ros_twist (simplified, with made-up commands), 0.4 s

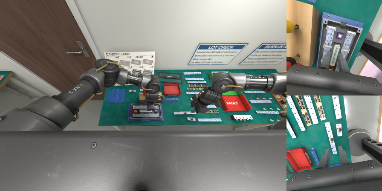R 355 -351 142, 0 0 -100, -100 -1 0, 27. L 393 -51 80, -1 0 -100, -100 -1 1, 24. Base. Camera 116 -1 782, 48 0 -88, 0 -100 0

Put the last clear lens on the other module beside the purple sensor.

right_twist: {linear: {x: 0.000, y: 0.000, z: 0.000}, angular: {x: 0.00, y: 0.00, z: 0.00}}
right_gripper: {position: 0.027}
left_twist: {linear: {x: 0.060, y: -0.081, z: -0.031}, angular: {x: 0.00, y: 0.00, z: 0.00}}
left_gripper: {position: 0.020}
cmd_vel: {linear: {x: 0.000, y: 0.000}, angular: {z: 0.000}}
